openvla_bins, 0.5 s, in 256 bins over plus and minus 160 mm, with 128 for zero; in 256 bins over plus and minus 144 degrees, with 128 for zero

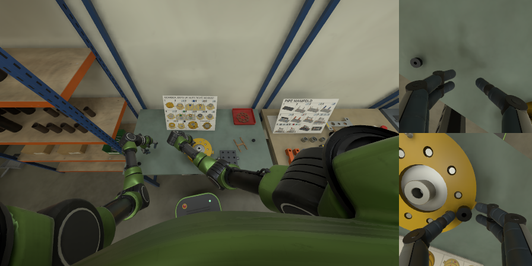R -88 114 990, -1 51 86, -84 46 -29, 35, tips 0 -27 145, 12 25 146, -12 25 147. L -353 118 979, 0 50 87, 79 -53 30, 35, tips 0 26 145, 12 -25 147, -12 -26 147. Base. Head -11 60. Camera 1828, 0 -50 -87

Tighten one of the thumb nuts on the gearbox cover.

129 130 130 128 102 83 68 128 129 128 128 127 128 128 126 128 128 128 128 128 128 128 69 128 128 128 128 128 128 128 128 128 128 128 128 128 128
